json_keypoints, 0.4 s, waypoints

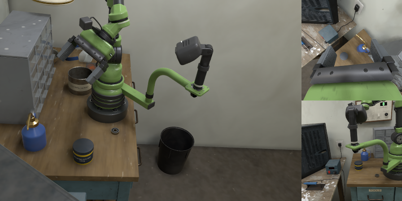R 276 141 377, 76 -9 -65, 17 -93 33, 94. Camera 705 682 779, -68 -45 -58, -63 76 15
{"arm": {"points": [185.2, 152.1, 455.0, 266.1, 194.2, 358.4, 285.9, 88.5, 396.1]}}

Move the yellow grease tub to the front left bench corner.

{"arm": {"points": [222.1, 125.0, 318.7, 254.8, 198.8, 213.2, 291.7, 91.0, 210.7]}}
